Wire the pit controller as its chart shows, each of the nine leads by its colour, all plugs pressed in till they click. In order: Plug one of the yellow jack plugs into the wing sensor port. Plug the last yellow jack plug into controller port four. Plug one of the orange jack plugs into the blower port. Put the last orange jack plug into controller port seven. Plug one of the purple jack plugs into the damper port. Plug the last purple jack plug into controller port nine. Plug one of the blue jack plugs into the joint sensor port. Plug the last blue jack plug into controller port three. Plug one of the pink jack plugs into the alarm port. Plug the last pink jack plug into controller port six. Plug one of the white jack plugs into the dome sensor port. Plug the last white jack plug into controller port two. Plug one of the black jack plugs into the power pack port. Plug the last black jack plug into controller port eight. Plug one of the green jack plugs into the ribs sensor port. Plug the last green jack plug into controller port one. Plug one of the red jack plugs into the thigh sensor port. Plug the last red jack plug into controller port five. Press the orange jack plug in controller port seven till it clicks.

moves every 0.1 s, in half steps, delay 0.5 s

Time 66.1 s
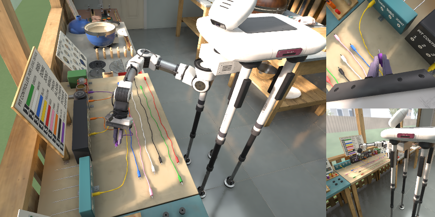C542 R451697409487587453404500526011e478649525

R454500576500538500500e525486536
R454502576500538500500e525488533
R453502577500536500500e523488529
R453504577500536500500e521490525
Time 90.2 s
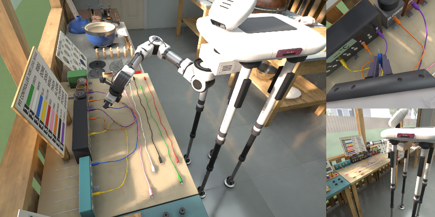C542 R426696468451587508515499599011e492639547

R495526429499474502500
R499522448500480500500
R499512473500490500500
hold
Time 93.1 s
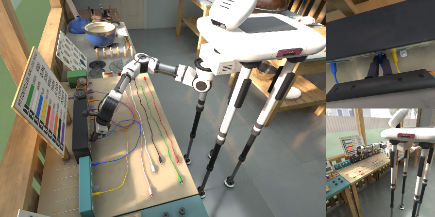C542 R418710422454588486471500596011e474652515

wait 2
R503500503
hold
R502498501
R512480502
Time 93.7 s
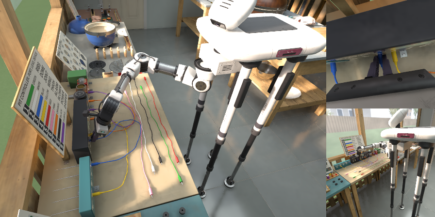C542 R418710422453587486471500596011e474651516

R524460509500502500500
R534446522500506500500
R538442536500510500500e519458534
R531458561500520500500e523462542
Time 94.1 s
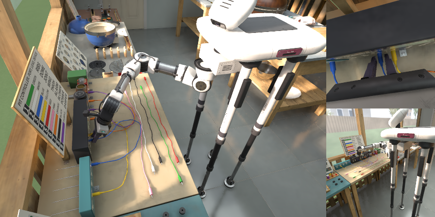C542 R419710423454588486471500596023e475651516

R520480580500532500500e525472551
R512496590500538500500e524484550
R511500591501538498500e525486549
R510500593501538498500e526488547
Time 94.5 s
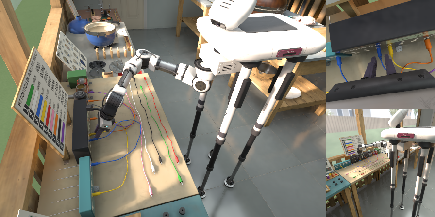C542 R424702426453588487473500596023e476648519

R510500593500538500500e529486547
R511500591500538500500
R512500590500538500500
R512498590500536500500
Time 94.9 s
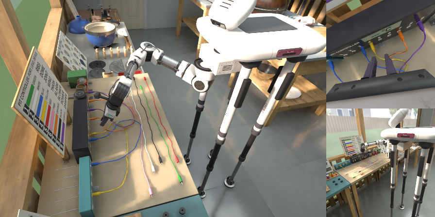C542 R428697442451587498495500600023e481641529

R512500590502536501500e533488539
R511500591503538500500e532486536
R512500590501538498500e532490536
R512498590500538500500e534494538
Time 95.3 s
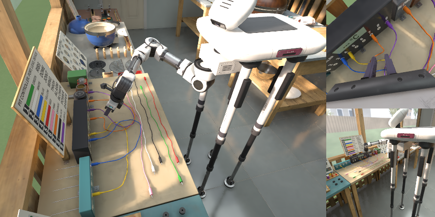C542 R431697461453587511522500597023e487639539

R514500591502538501500e535494536
R514500591502538501500e536494535
R513500588500536500500e536496532
R513502588501536498500e534498531
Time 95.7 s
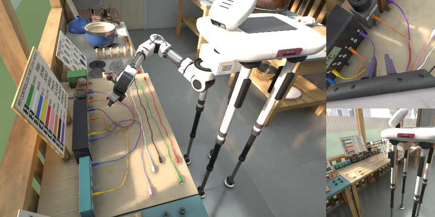C542 R433697480457587523547500588023e493637548

R515508589501538498500e533502529
R513516588500538500500e533506529
R513524585500536500500e530510527
R514532581502534501500e525514523
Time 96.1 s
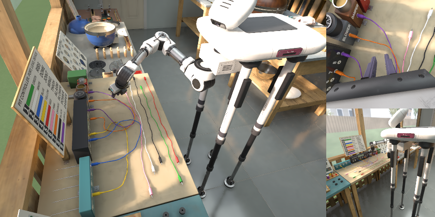C542 R436697499464587534569500572023e501636556

R514538575502532501500e522516520
R511536563500526500500
R508530545501520498500
R504516524
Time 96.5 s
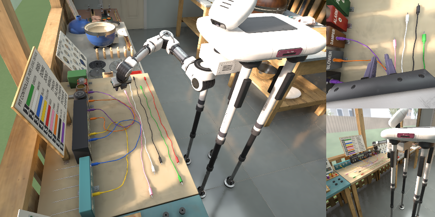C542 R438699518475587542586500551023e508637563

hold
R500500500
hold
R500502500
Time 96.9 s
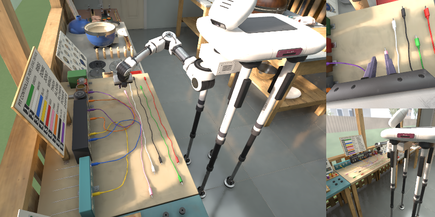C542 R441707532484587547595500532023e513640567

R507512503499494502500
R515524504499490502500
R516530505498488499500
R512530504498490499500
R509530502
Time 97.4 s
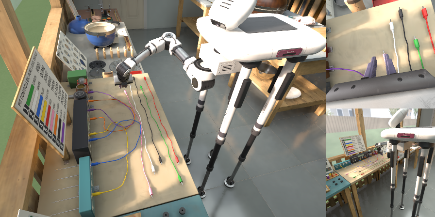C542 R441708534486586548596499529023e513641568

R504526501500498500500e500508503
R502524501e497506500
R500522500e497508500
R500516500
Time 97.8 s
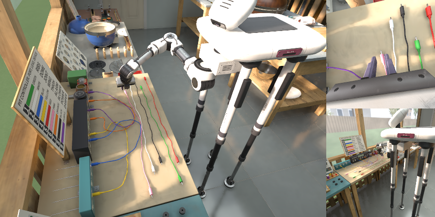C542 R444713535483587546593500536023e516643570

hold
hold
hold
hold
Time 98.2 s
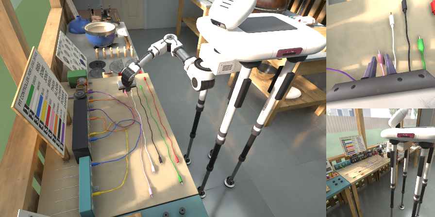C542 R445718536482587546593500537023e517645571

R500500500500500500477
hold
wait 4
R500496500
R496478499500496500500
